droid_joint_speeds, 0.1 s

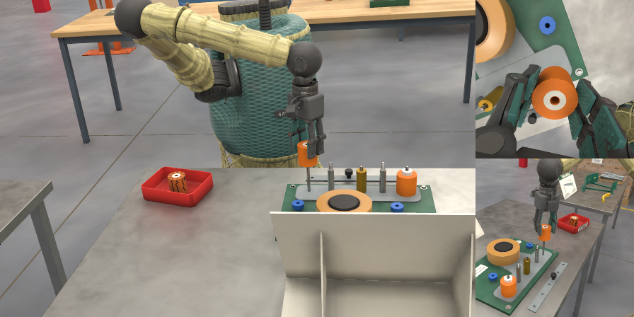R joints 136 28 55 102 -53 -76 119, 701 -70 139, 0 -1 -100, -89 -45 1, 47. Torso joints 462. Camera 1928 -448 754, -89 14 -44, 20 97 -10

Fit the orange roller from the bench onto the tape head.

[-0.01, 0.00, -0.04, 0.05, -0.03, 0.07, 0.02, 0.67, 0.000]
